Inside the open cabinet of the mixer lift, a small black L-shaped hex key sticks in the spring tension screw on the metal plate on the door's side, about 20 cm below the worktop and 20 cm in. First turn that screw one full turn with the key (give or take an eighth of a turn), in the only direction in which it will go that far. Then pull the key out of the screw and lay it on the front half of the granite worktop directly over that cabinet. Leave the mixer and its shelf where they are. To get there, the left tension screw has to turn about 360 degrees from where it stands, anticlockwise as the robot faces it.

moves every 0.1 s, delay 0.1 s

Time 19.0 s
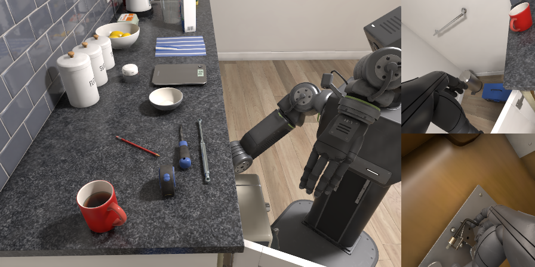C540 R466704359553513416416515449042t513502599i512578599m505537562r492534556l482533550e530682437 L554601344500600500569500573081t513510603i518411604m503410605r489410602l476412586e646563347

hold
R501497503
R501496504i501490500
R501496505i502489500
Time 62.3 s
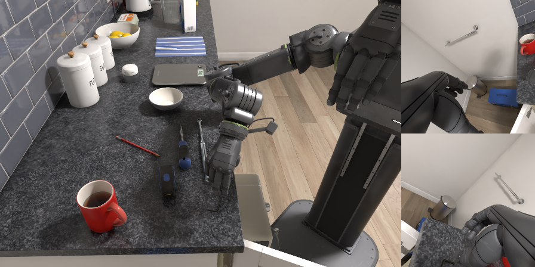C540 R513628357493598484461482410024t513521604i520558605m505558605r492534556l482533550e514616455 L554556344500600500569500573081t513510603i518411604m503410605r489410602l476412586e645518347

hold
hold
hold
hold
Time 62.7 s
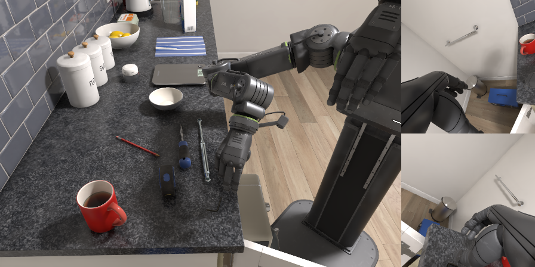C540 R517625357493598484461482410024t513521604i520558605m505558605r492533556l482533550e513612454 L554556344500600500569500573081t513510603i518411604m503410605r489410602l476412586e645518347

hold
hold
hold
hold
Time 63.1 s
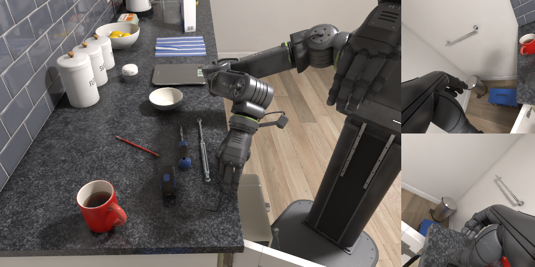C540 R517625357493598484461482410024t513521604i520558605m505558605r492533556l482533550e513612454 L554556344500600500569500573081t513510603i518411604m503410605r489410602l476412586e645518347

hold
hold
hold
hold
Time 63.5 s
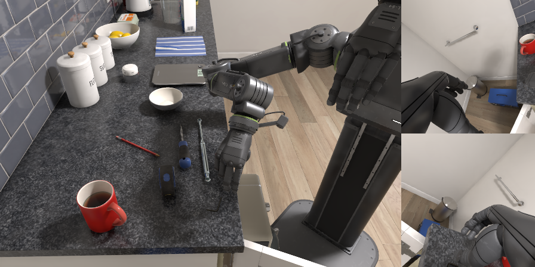C540 R517625357493598484461482410024t513521604i520558605m505558605r492533556l482533550e513612454 L554556344500600500569500573081t513510603i518411604m503410605r489410602l476412586e645518347

done
